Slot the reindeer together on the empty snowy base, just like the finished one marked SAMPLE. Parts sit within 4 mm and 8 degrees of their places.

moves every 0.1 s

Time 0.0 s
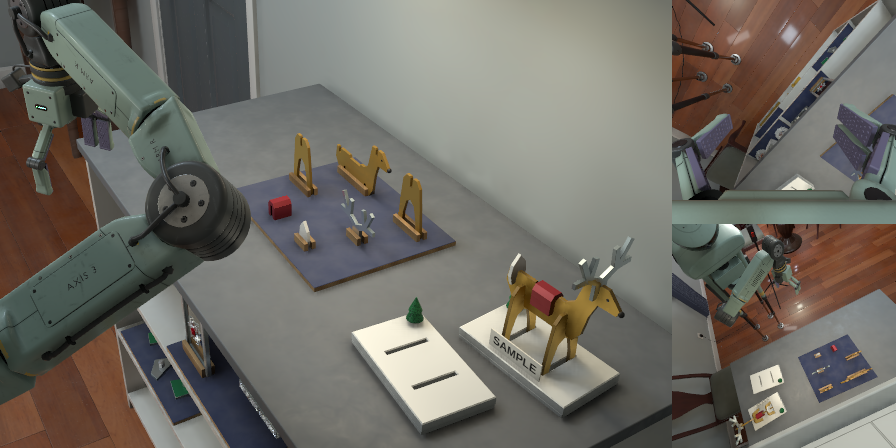C533 R407648511497600506535495594120e463624445

hold
R500497500
R500491500e500491500
R500484500e500483500
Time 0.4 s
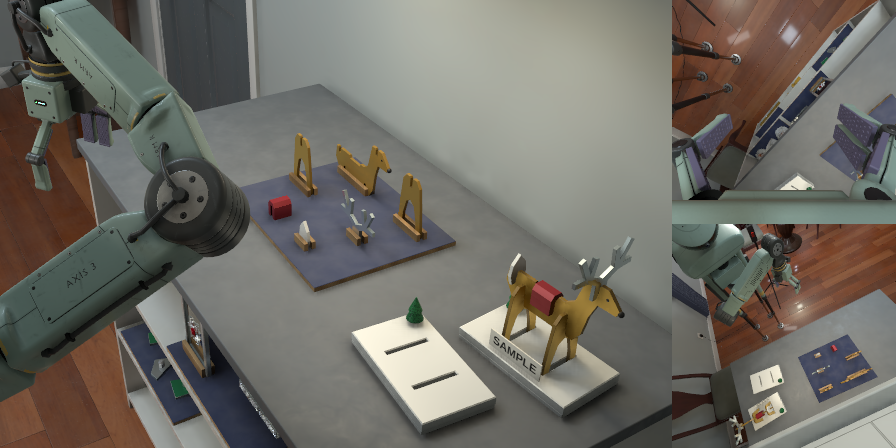C533 R407645511497600506535495594120e462623445

R500481500e501480500
R500487500e501486500
R500494500
hold
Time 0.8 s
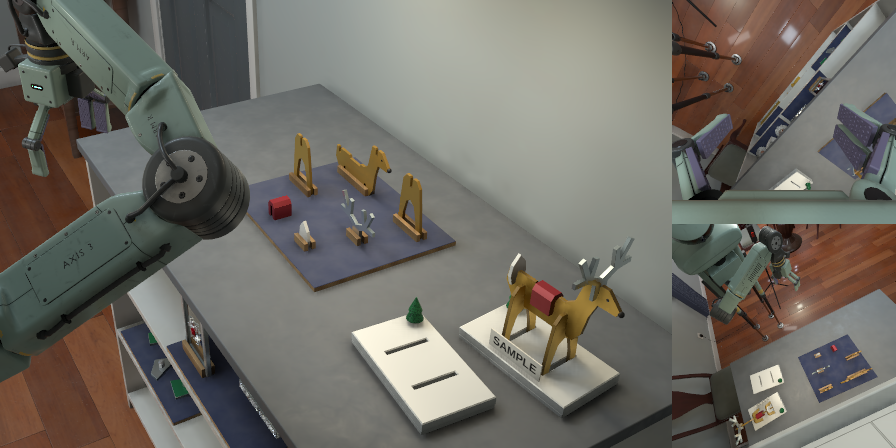C533 R407641511497600506535495594120e463616445

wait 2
R500500500
B501501500
B505507500
B512517500
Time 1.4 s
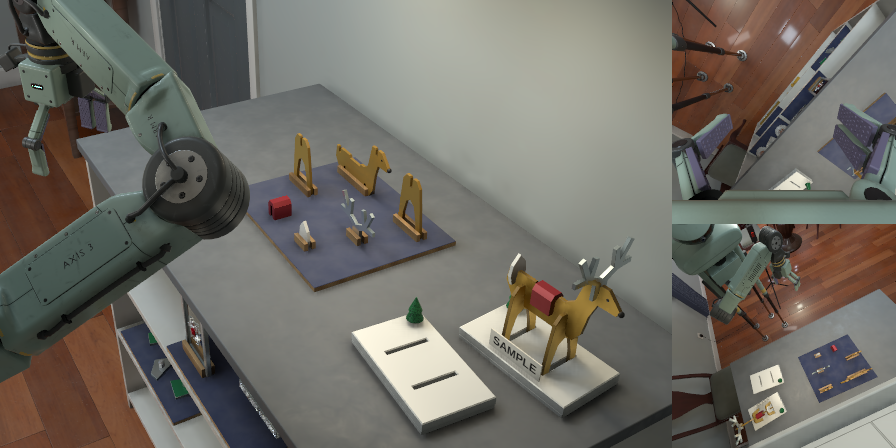C533 R407640511497600507535495594120e463617446

B518527500
B521531500
B520530500
B516523500
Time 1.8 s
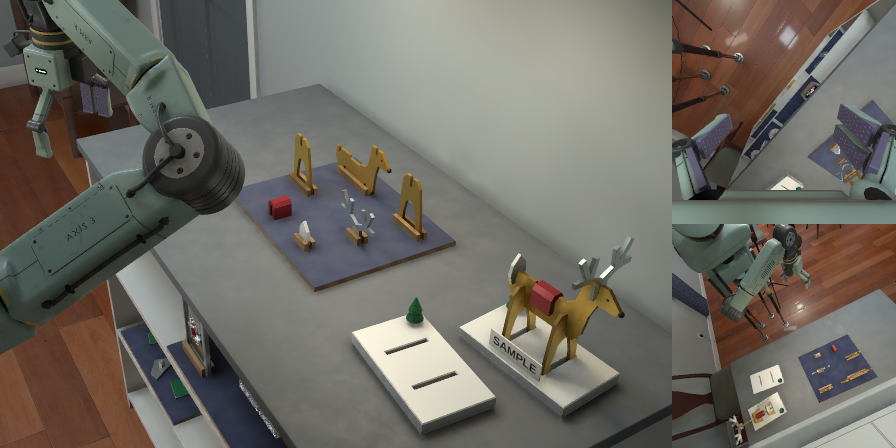C533 R404641526497600506535495594120e460617459

B509513500
hold
hold
B500500500
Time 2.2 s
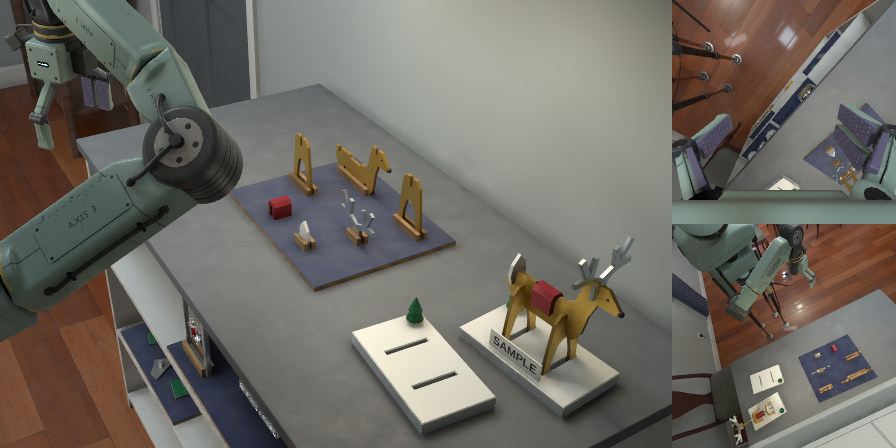C533 R403641529497600506535495594120e459617463

B502502500
B503504500
B503504500
B503505500
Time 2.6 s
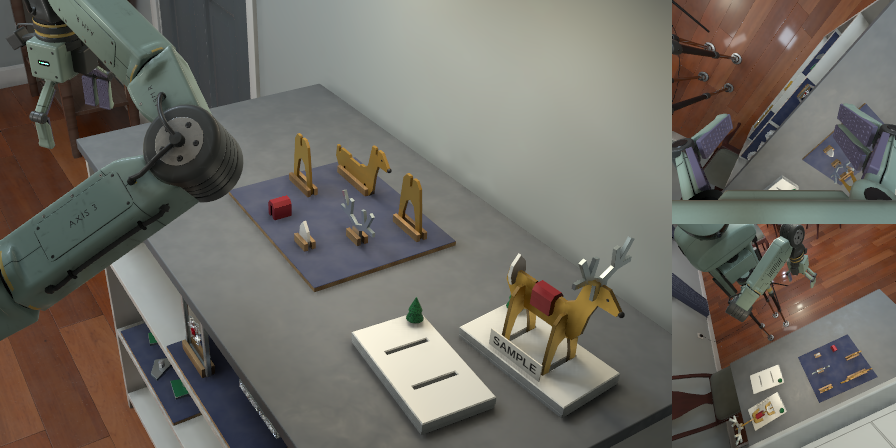C533 R403641531497600506535495594120e459617465

B504505500
B504506500
B505507500
B505508500
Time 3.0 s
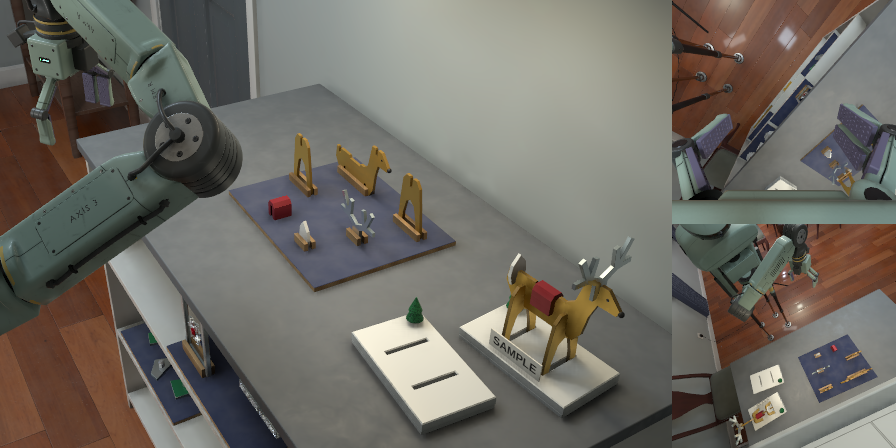C533 R402641534497600507535495594120e458617468

B505508500
B505508500
B506508500
B506509500
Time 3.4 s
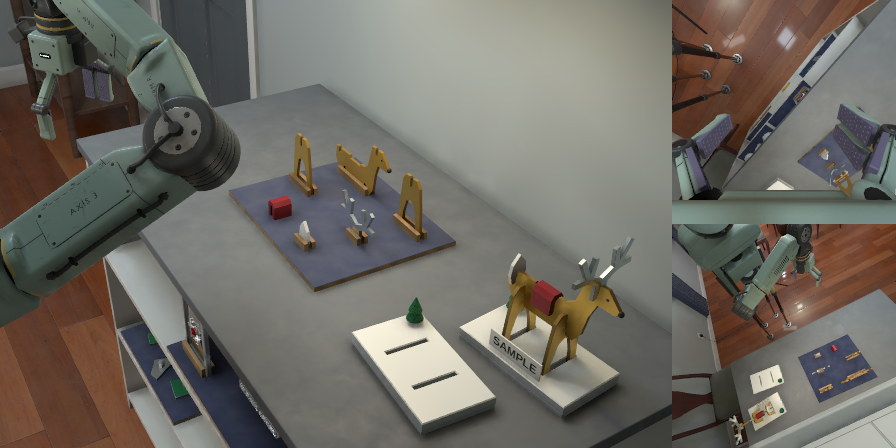C533 R402641538497600507535495594120e458617472

B506509500
B506509500
B507509500
B507509500
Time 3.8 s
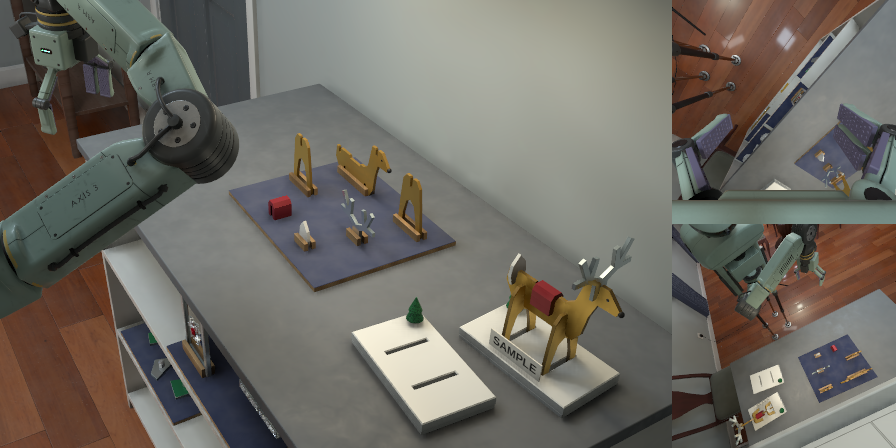C533 R401641542497600507535495594120e457617476

B507509500
B506509500
B506509500
B506509500
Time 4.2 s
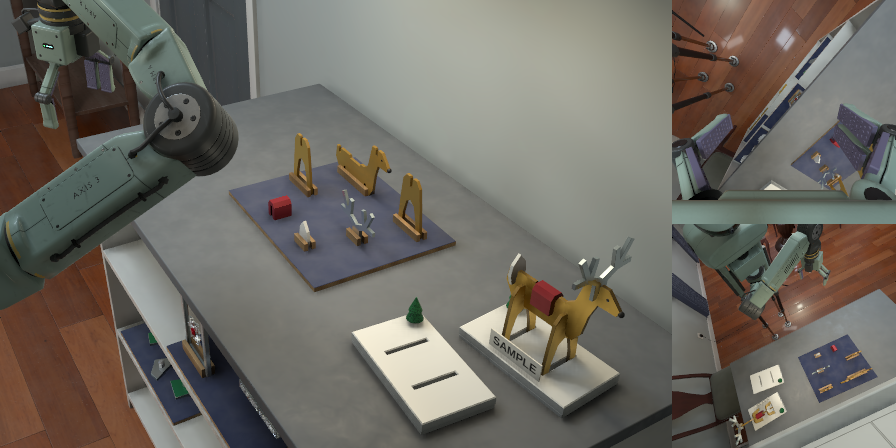C533 R400641547497600506535495594120e456617481

B506509500
B505508500
B505508500
B505507500
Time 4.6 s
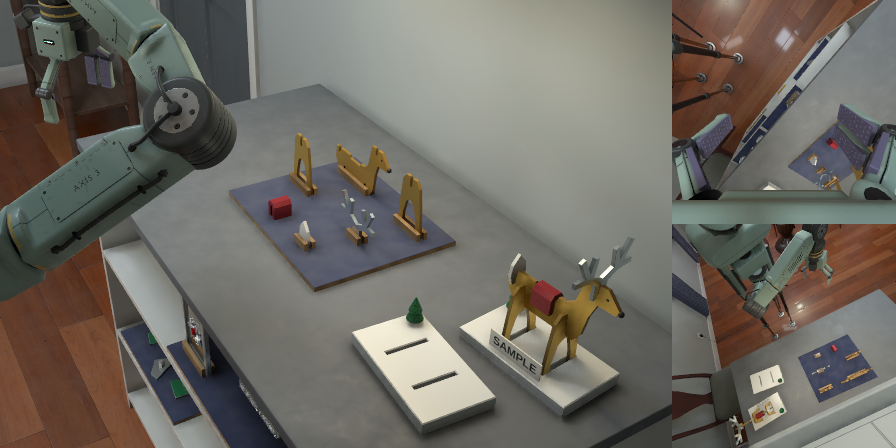C533 R399641551497600506535495594120e455617485

B505507500
B504506500
B503505500
B503504500
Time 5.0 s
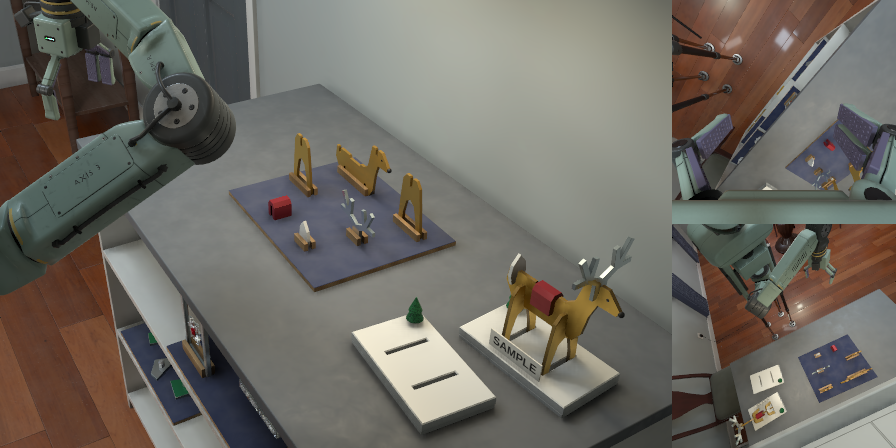C533 R398641554497600506535495594120e454617488

B503503500
B502503500
B501502500
B501502500
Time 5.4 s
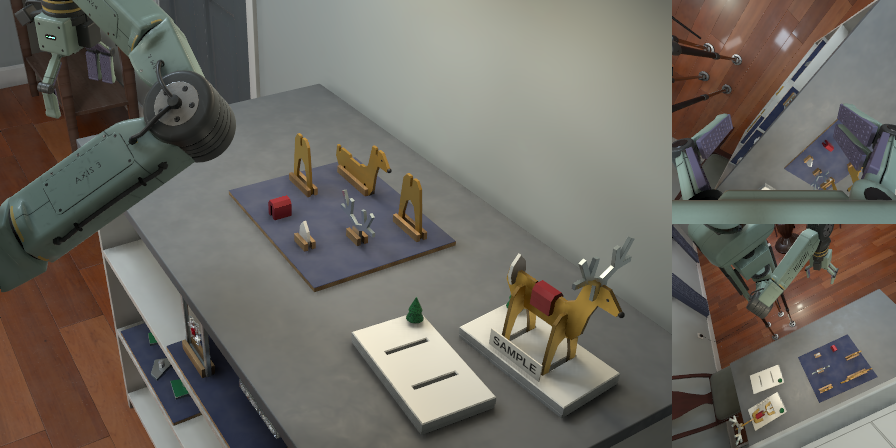C533 R398641555497600506535495594120e454617489

hold
hold
hold
hold
